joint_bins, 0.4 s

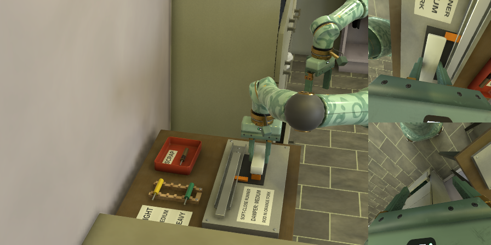R joints 121 13 -98 105 -102 98 -120, 412 4 149, 0 0 -100, 0 100 0, 110. L joints -26 107 27 126 120 -88 8, 389 365 63, 0 1 -100, 88 47 0, 34. Torso joints 257. Base. Camera -428 1695 981, 57 -68 -46, -76 -65 2

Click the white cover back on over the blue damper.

128 128 128 128 128 128 128 255 123 129 128 127 123 133 126 0 128 128 128 128
